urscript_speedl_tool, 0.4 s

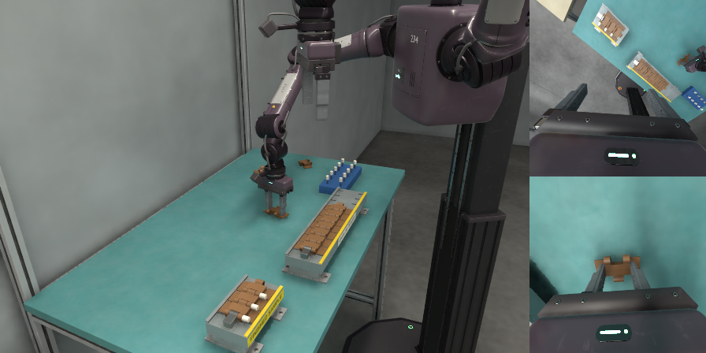R 15 663 1219, 0 100 0, -78 0 63, 43. L 88 203 786, 0 100 0, -11 0 99, 110. Base. Camera 684, -1 41 91, 100 3 0

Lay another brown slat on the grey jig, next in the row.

speedl(in_tool([-0.028, -0.061, -0.158, 0.00, 0.00, -0.07]), a=5) # right
rq_move(185) # right
speedl(in_tool([0.000, 0.000, 0.000, 0.00, 0.00, 0.00]), a=5) # left
rq_move(0) # left
set_base([0.000, 0.000, 0.000])
